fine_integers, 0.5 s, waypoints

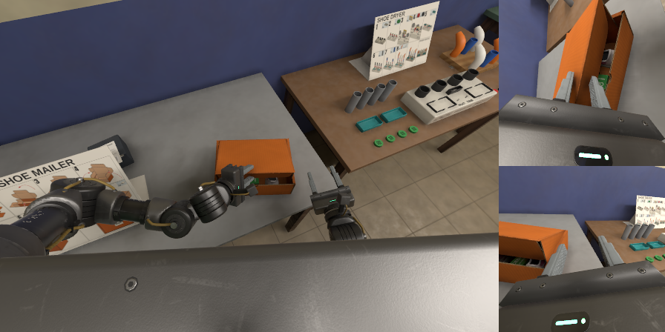R 410 -246 164, 99 7 -12, 10 -94 32, 60. L 430 -19 148, 66 -52 -55, -64 -1 -77, 31. Base. Camera 115 -3 763, 49 -2 -87, -5 -100 0
40996,-24584,16378,21861,4400,19637,5972,42957,-1930,14846,-15791,20355,-13536,3053,0,0,0

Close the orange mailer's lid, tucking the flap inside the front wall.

47451,-26110,17653,19780,8163,18364,5972,42779,-1494,14437,-17527,21700,-12259,4477,-11,1,0
